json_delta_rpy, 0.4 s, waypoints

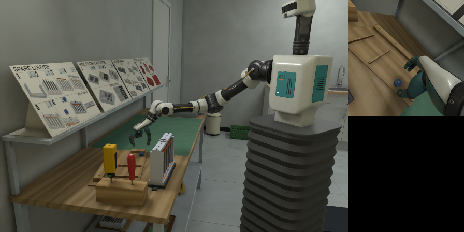R 467 -577 86, 5 13 -99, 94 -34 1, 63, tips 15 8 124, 24 86 125, 6 86 125, -10 40 66, -21 39 60. Base. Camera 1118 667 580, -56 -80 -23, -82 57 2

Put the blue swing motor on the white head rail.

{"arm": {"position": {"x": -0.7, "y": 1.2, "z": -14.8}, "rotation": {"roll": 0.4, "pitch": 0.1, "yaw": 0.0}, "grip": 0.57, "thumb": {"thumb_x": 0.0, "thumb_y": 7.0, "thumb_z": 1.0}, "index": {"index_x": 0.0, "index_y": -6.0, "index_z": 1.0}, "middle": {"middle_x": 0.0, "middle_y": -10.0, "middle_z": 0.0}, "ring": {"ring_x": 0.0, "ring_y": -0.1, "ring_z": 0.0}, "little": {"little_x": 0.2, "little_y": 0.1, "little_z": 0.0}}}
